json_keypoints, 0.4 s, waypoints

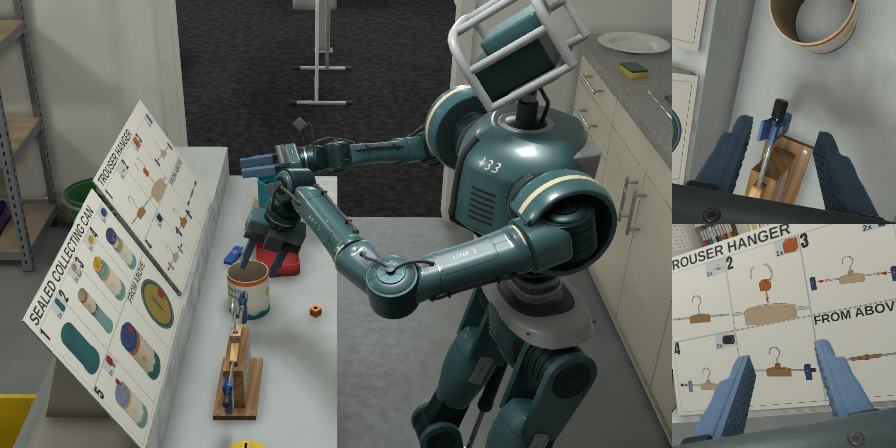R 497 -396 254, 99 -8 -7, -9 -100 -5, 47. L 525 -90 185, 33 -19 -92, -91 20 -37, 49. Base. Camera 744 1344 1104, -22 -84 -49, -97 25 1
{"right": {"points": [378.1, -386.1, 261.8, 500.4, -362.5, 255.2, 494.5, -429.7, 252.1]}, "left": {"points": [485.4, -67.2, 295.7, 494.0, -83.6, 172.3, 556.3, -97.3, 197.5]}, "base": [0.0, 0.0, 0.000]}

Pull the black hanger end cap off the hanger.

{"right": {"points": [378.0, -386.1, 262.0, 500.2, -362.3, 255.3, 494.4, -429.5, 252.2]}, "left": {"points": [494.2, -86.6, 280.3, 501.8, -89.7, 155.8, 564.1, -106.6, 178.9]}, "base": [-0.2, 0.1, 0.000]}
